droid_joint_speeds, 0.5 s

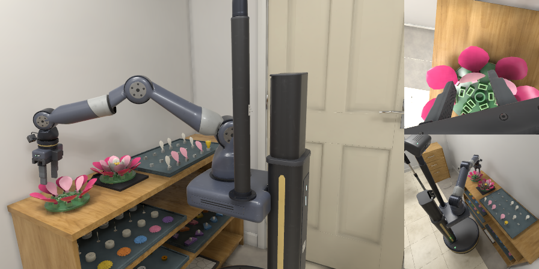R joints -38 66 34 -3 72 13, 600 412 102, 14 5 -99, 43 -90 2, 52. Torso joints 478. Base. Camera -411 939 468, 52 -82 -22, -85 -53 -4

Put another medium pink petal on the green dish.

[0.12, -0.38, 0.55, 0.01, -0.15, -0.03, 0.49, 0.000, 0.000, 0.000, 0.000]
